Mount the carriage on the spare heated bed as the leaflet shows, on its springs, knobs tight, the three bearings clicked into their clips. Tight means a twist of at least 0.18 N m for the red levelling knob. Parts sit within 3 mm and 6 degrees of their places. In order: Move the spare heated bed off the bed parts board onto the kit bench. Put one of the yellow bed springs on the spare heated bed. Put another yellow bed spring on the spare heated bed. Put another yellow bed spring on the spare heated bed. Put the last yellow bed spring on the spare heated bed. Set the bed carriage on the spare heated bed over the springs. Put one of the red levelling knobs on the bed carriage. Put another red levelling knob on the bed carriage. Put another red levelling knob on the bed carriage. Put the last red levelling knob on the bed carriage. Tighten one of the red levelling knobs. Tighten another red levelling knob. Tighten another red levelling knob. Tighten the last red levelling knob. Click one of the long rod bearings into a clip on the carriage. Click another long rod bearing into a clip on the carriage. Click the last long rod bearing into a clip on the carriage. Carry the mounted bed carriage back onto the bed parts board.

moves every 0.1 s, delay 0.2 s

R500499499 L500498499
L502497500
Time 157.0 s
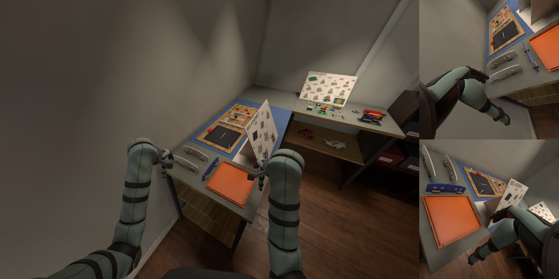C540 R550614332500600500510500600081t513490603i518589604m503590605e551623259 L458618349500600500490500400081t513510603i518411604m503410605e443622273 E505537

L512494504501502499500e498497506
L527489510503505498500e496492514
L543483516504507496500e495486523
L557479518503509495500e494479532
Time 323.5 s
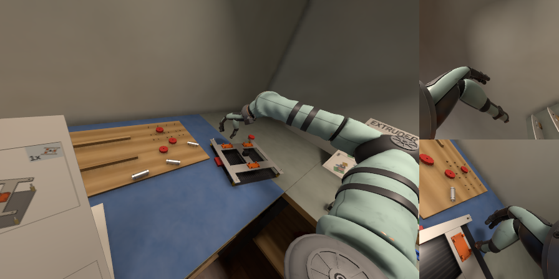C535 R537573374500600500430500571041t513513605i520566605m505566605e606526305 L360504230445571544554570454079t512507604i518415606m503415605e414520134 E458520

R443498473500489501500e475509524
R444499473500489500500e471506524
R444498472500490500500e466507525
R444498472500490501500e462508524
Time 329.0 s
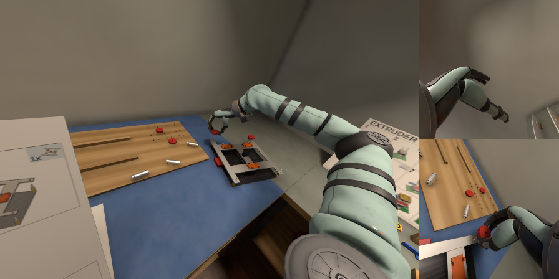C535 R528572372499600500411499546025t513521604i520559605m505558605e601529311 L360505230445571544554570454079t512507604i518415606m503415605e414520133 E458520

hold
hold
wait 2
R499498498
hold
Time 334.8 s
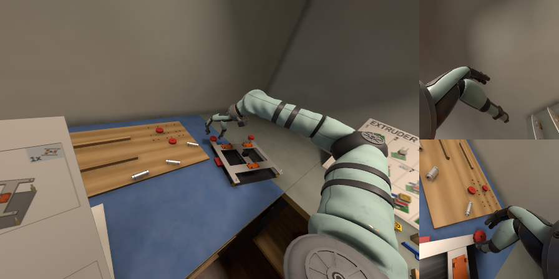C535 R525576372500600501410499543040t513513605i520565605m506566606e599531313 L360505230445571544554571454079t512507604i518415606m503415605e414521134 E458520

R444497486500480500500
R445499485500481500500
R453507487500484501500
R464514490500488501500
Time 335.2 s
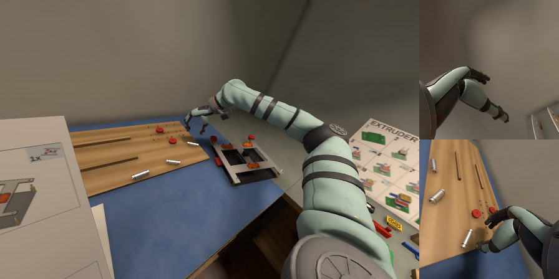C535 R503573367500600500402500518040t513513605i520565605m506566606e586534323 L360505230445571544554570454079t512507604i518415606m503415605e414520133 E458520

R480516494501493501500
R494514497
R501507499
R502501499500500500500
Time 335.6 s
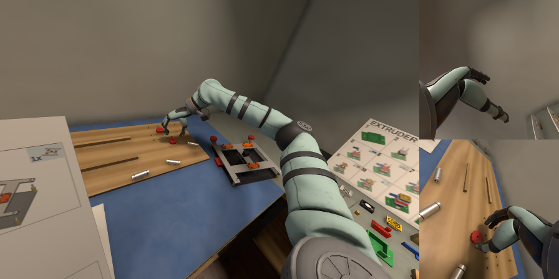C535 R487579363500600500400500499040t513513605i520565605m506566606e573539328 L360505230445571544554570454079t512507604i518415606m503415605e414520133 E458520

hold
hold
R500505500
R501510501
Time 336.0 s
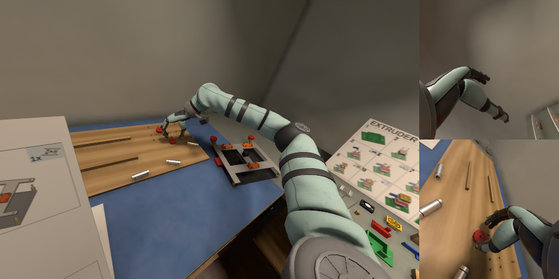C535 R487581363500600500400500499040t513513605i520565605m506566606e573540328 L360505230445571544554570454079t512507604i518415606m503415605e414520133 E458520

R501512501
R501512500
R501506500
R501501499
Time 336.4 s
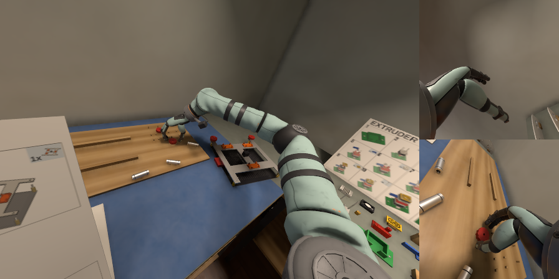C535 R487586364500600500400500499040t513513605i520565605m506566606e573542329 L360505230445571544554570454079t512507604i518415606m503415605e414520133 E458520

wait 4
R501498500
hold
hold
Rt500503500i500498500m500497500
Rt500505500i500495500m500494500
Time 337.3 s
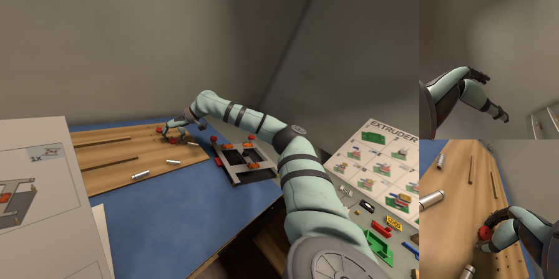C535 R487587364500600500400500499040t513513605i520565605m506566606e573543329 L360505230445571544554570454079t512507604i518415606m503415605e414520133 E458520

Rt500505500
Rt500505500i500495500m500494500
Rt500504500i500496500m500494500
Rt500504500i500496500m500494500
Rt500499500i500496500m500499499
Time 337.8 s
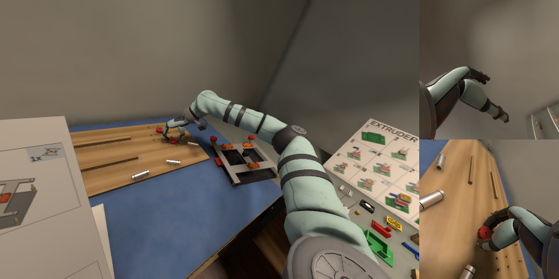C535 R487587364500600500400500499030t513518605i520560605m505560606e573543329 L360505230445571544554570454079t512507604i518415606m503415605e414520133 E458520

Ri500496500
Rt500502499i499500500m500497499
Rt500508499i499500500m500495499
Rt501510498
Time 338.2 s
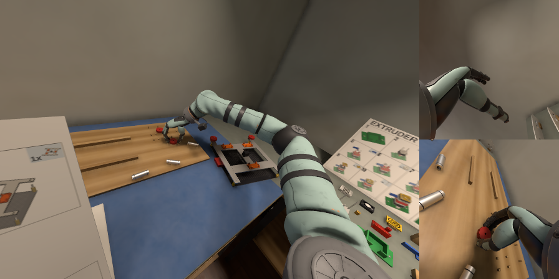C535 R487587364500600500400500499027t513517605i521556605m506558605e573543329 L360505230445571544554570454079t512507604i518415606m503415605e414520133 E458520

Rt500508499i500498500
R501497499
R501491499i500497499
R501483499
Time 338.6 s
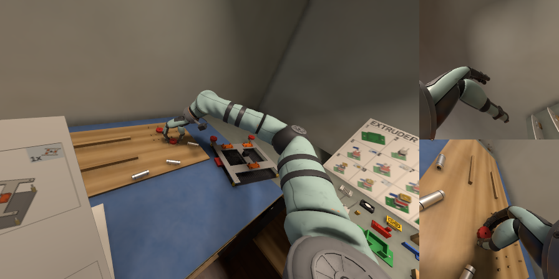C535 R487587364500600500400500499026t513519604i520557606m506557606e573543329 L360505230445571544554570454079t512507604i518415606m503415605e414520133 E458520

R501474499e495488500
R503466498m500495498
R511465492t500508498
R521469485
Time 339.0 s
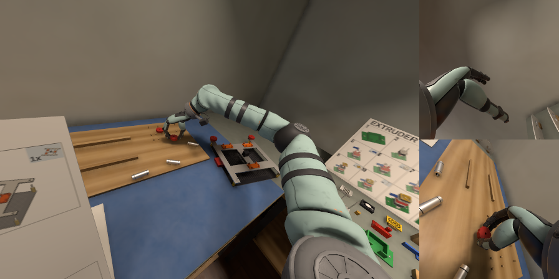C535 R487581364500600500400500499025t513519605i520557605m506557606e573539328 L360505230445571544554570454079t512507604i518415606m503415605e414520133 E458520

R535481476
R546493469499499500500t501509498i499497499m499494498
R552498466
R552499465499499500500
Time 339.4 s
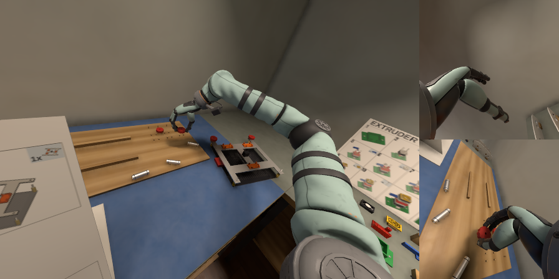C535 R496569358499600501400500499025t513519604i520557605m506557605e583533324 L360505230445571544554570454079t512507604i518415606m503415605e414520133 E458520

R552499464
R552499464499499499500
R552499464499498499500e535488451
R551500465
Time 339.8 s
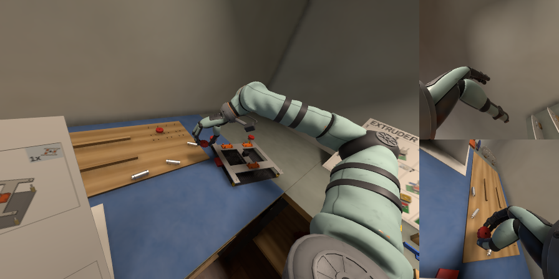C535 R518569343499600501400499498025t513519604i520557605m505557605e604527307 L360505230445571544554570454079t512507604i518415606m503415605e414520133 E458520

R547501468
R541503472e521506458
R526508482e513510476
R512512492t499509498
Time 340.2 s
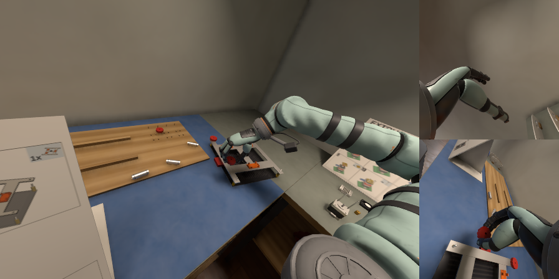C535 R540569328499600502400499497025t513519604i520557605m505557605e618522283 L360505230445571544554570454079t512507604i518415606m503415605e414521134 E458520

R504508498499499499500
R501502499
hold
hold
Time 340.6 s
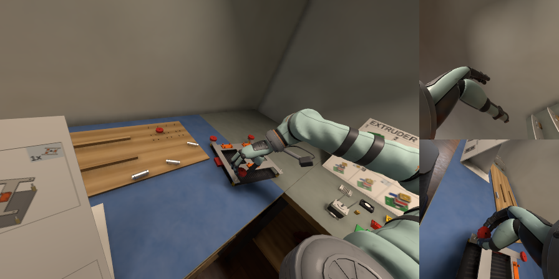C535 R547573324500600501400500496025t513519604i520557605m505557605e622525276 L360505230445571544554570454079t512507604i518415606m503415605e413521134 E458520

hold
hold
hold
hold
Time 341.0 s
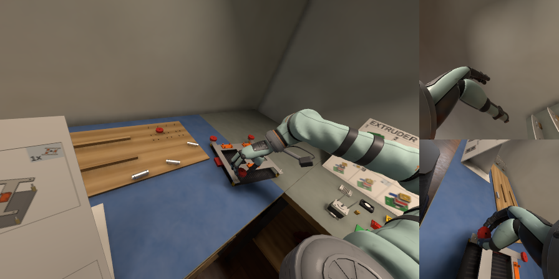C535 R547573324500600500400500496025t512519604i520557605m505557605e622525276 L360505230445571544554570454079t512507604i518415606m503415605e413521134 E458520

hold
R499503501
R498508503
R499509502
R500507500
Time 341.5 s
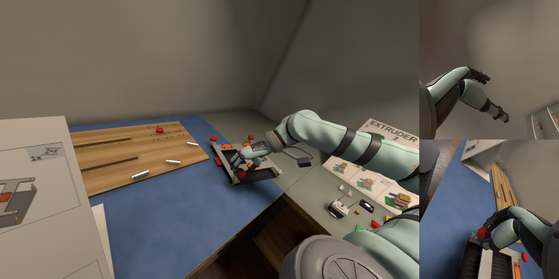C535 R546575324500600500400500496025t512519604i520557605m505557605e622525277 L360505230445571544554570454079t512507604i518415606m503415605e413521134 E458520

R501505499
R501504499
R501503499
R500503499
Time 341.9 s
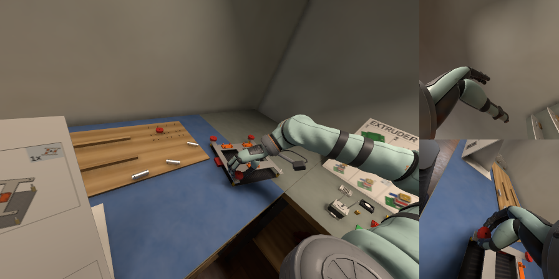C535 R546578325500600500400500496025t512519604i520557605m505557605e622525278 L360505230445571544554570454079t512507604i518415606m503415605e413521134 E458520

R500502499
hold
hold
Rt500507499i500498500m500495499
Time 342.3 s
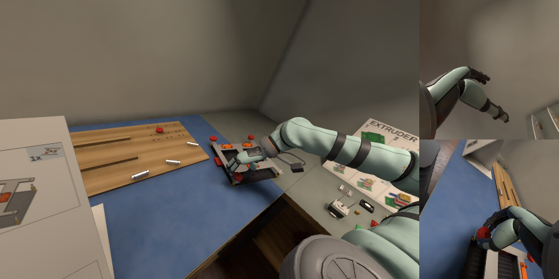C535 R546580324500600500400500496025t512519604i520557605m505557605e621525278 L360505230445571544554570454079t512507604i518415606m503415605e413521134 E458520

Rt500502500i500499500m500498500
Rt500499500i500501500m500501500
Rt500499500
Rt500498500i500502500m500502500
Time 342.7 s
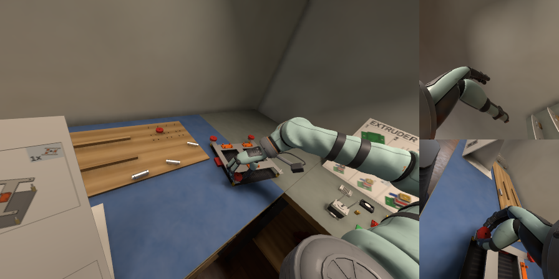C535 R546580324500600500400500496026t512518605i520557605m505557606e621525278 L360505230445571544554570454079t512507604i518415606m503415605e413521134 E458520

Rt500498500i500503500m500503500
Rt500495500i500506500m500507500
Ri500506500m500507500
Ri500505500
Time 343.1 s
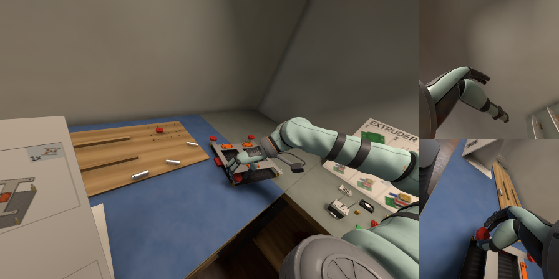C535 R546580324500600500400500496031t512516605i520559605m505560606e621525278 L360505230445571544554570454079t512507604i518415606m503415605e413521134 E458520

hold
Rt501500500
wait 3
R501497500
R501490500
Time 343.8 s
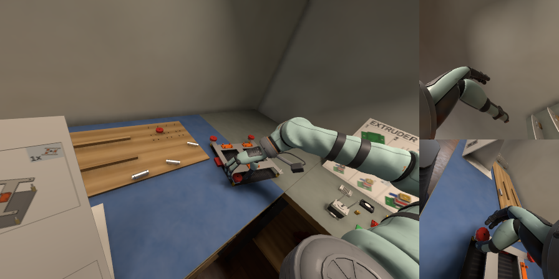C535 R546580324500600500400500496040t513513604i520565605m505566606e622525278 L360505230445571544554570454079t512507604i518415606m503415605e413521134 E458520

R497484501500501500500
R482485511500505500500
R466489524500510500500
R455494532500513500500
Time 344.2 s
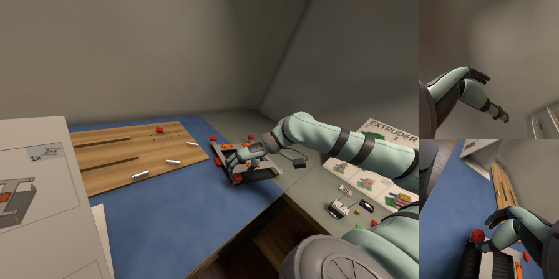C535 R544576326500600500400500498040t513513604i520565605m505566606e621525279 L360505230445571544554571454079t512507604i518415606m503415605e413521134 E458520

R449497535500515501500
R448498536501516501500
R448498536502516501500
R447498535502516501500
